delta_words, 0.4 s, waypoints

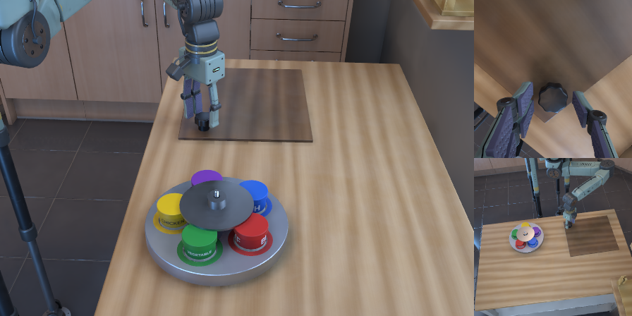R -66 612 994, 0 100 0, 71 0 -70, 52. Camera 659, 1 59 81, 100 -1 0

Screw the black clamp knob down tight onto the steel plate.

R down 3 away 1 cw 1 close 25
